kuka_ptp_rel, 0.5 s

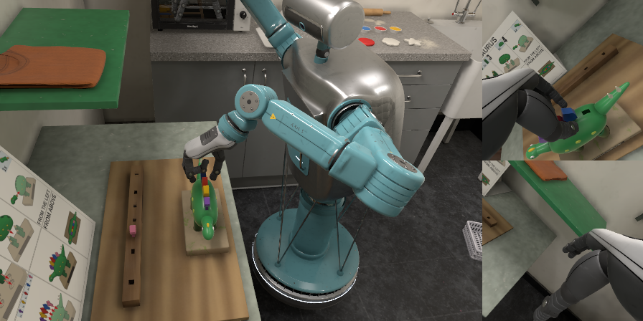R joints 154 37 -79 98 -79 106 -116, 461 -155 347, 0 0 -100, 100 0 0, 96, tips 15 -12 123, 21 106 124, 4 106 125. L joints 147 66 -108 119 87 -76 51, 523 284 146, -3 -1 -100, -100 4 3, 17, tips 15 -24 124, 15 -69 126, 7 -43 71. Torso joints 153. Base. Camera 643 907 720, -24 -73 -63, -97 25 8

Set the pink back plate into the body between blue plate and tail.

L: PTP_REL {A1 1.31, A2 -3.95, A3 3.38, A4 -9.21, A5 4.31, A6 -3.26, A7 -5.78}
L: GRIP(17.5)
L: SET_middle({middle_x -0.5, middle_y -0.8, middle_z 1.1})
